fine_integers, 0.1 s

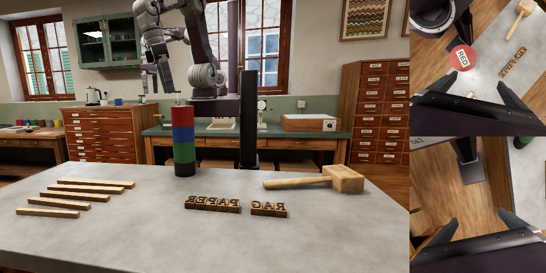R 406 18 345, 0 0 -100, 0 100 0, 110. L 129 437 346, -18 -10 -98, -48 88 0, 110. Camera -156 1148 339, 22 -95 -21, -98 -21 -3
40581,1805,34455,6,-31408,43,11000,12901,43674,34620,7256,-28484,745,10971

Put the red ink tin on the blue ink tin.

done
